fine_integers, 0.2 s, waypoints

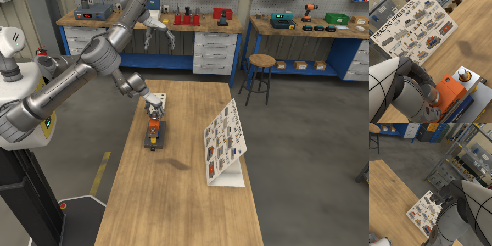R 658 130 573, 0 0 -100, 100 0 0, 104, tips 9 -10 133, 25 112 135, 7 113 135, -11 113 131. L 622 146 149, -1 0 -100, -86 52 1, 38, tips 14 -24 134, 25 -77 135, 7 -78 135, -11 -44 71. Base. Camera 495 -1002 1031, 20 75 -63, 97 -24 3
65848,13041,57273,22211,22216,-59,10370,876,-999,13307,2488,11225,13492,651,11268,13534,-1137,11308,13134,62189,14592,14891,15421,-27282,-127,3756,1423,-2401,13386,2534,-7729,13500,688,-7824,13547,-1071,-4356,7082,0,0,0

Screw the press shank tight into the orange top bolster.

65863,12937,57281,22220,22218,-43,10370,877,-993,13309,2491,11222,13493,654,11266,13535,-1140,11305,13136,62336,14306,14873,21389,-23019,0,3729,1410,-2437,13389,2531,-7789,13499,687,-7808,13542,-1122,-4337,7024,0,4,0
